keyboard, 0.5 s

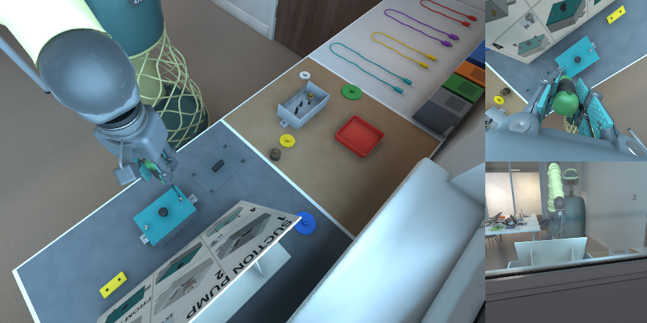R -165 416 204, 0 100 0, -99 0 16, 31. Camera 645, -1 89 46, 100 1 0

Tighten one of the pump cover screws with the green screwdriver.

> d1 r1 s3 q63 x9
